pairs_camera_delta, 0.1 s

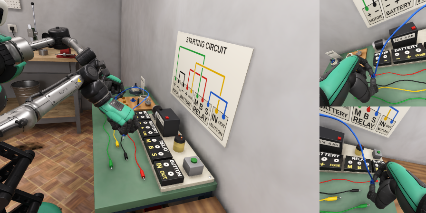R -118 88 650, -6 82 56, 98 15 -11, 0, tips 18 37 106, 19 58 108, 6 45 62, -10 43 56, -22 42 51. L -202 -30 884, 2 96 29, -75 21 -62, 0, tips 17 -36 106, 19 -57 108, 6 -45 63, -11 -43 56, -22 -42 51. Base. Camera 482, 9 -91 -41

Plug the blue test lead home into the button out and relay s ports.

R: position x=+36 y=+14 z=-31 rotation rx=+12.0 ry=+8.5 rz=+0.3 grip=+1 thumb thumb_x=+1 thumb_y=+7 thumb_z=-3 index index_x=+2 index_y=-7 index_z=-4 middle middle_x=+0 middle_y=+0 middle_z=+0 ring ring_x=+0 ring_y=+1 ring_z=+0 little little_x=+0 little_y=+0 little_z=+1 | L: position x=+42 y=+25 z=-57 rotation rx=-9.2 ry=-1.8 rz=-11.6 grip=-1 thumb thumb_x=+2 thumb_y=-15 thumb_z=-9 index index_x=+2 index_y=+15 index_z=-10 middle middle_x=+0 middle_y=+0 middle_z=+0 ring ring_x=+0 ring_y=+0 ring_z=+0 little little_x=+0 little_y=+0 little_z=+0 | base forward=+0 left=+0 turn_left=+0.0
